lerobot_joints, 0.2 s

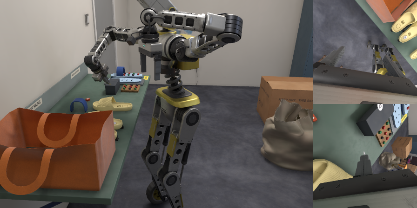R joints 92 68 -117 114 -89 103 -77, 259 -370 934, -53 -30 -79, -64 -46 61, 0. L joints 8 115 14 120 123 -96 33, 300 350 1184, 0 0 -100, 0 -100 0, 110. Torso joints 466. Base. Camera 743 1292 1486, -41 -83 -38, -89 45 0
{"right_j1.pos": 91.6, "right_j2.pos": 67.6, "right_j3.pos": -116.7, "right_j4.pos": 113.9, "right_j5.pos": -88.6, "right_j6.pos": 103.0, "right_j7.pos": -77.1, "right_grip.pos": 0, "left_j1.pos": 8.3, "left_j2.pos": 115.1, "left_j3.pos": 14.1, "left_j4.pos": 119.6, "left_j5.pos": 123.0, "left_j6.pos": -96.0, "left_j7.pos": 32.7, "left_grip.pos": 100, "t1.pos": 466.4, "forward.pos": 0.0, "left.pos": 0.0, "turn_left.pos": 0.0}

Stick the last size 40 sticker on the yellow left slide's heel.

{"right_j1.pos": 91.7, "right_j2.pos": 54.7, "right_j3.pos": -116.7, "right_j4.pos": 116.6, "right_j5.pos": -89.2, "right_j6.pos": 100.9, "right_j7.pos": -76.9, "right_grip.pos": 0, "left_j1.pos": 8.3, "left_j2.pos": 115.0, "left_j3.pos": 14.1, "left_j4.pos": 119.5, "left_j5.pos": 123.0, "left_j6.pos": -96.1, "left_j7.pos": 32.7, "left_grip.pos": 100, "t1.pos": 466.2, "forward.pos": 0.0, "left.pos": 0.0, "turn_left.pos": 0.0}
